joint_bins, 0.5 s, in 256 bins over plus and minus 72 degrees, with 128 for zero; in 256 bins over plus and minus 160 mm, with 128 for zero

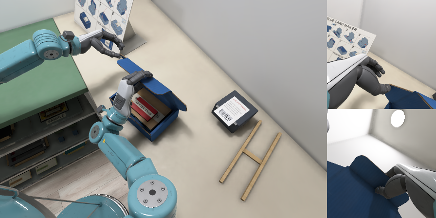R joints 74 -2 -109 73 -50 -99 112, 604 47 212, 99 -6 -11, 11 -1 99, 0, tips 15 41 124, 21 52 125, 4 53 125. L joints 43 43 -31 98 39 -41 87, 653 228 181, 44 -74 -50, -86 -51 0, 34, tips 15 -22 125, 21 -71 125, 4 -71 125. Torso joints 284. Base. Camera 340 -219 644, 41 30 -86, 62 -78 2

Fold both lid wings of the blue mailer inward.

134 137 156 154 172 143 98 0 128 128 128 128 128 128 128 128 128 128 128 128 128 128 128 128 87 128 128 128 128 128 128 128 128 128 128 128 128 128
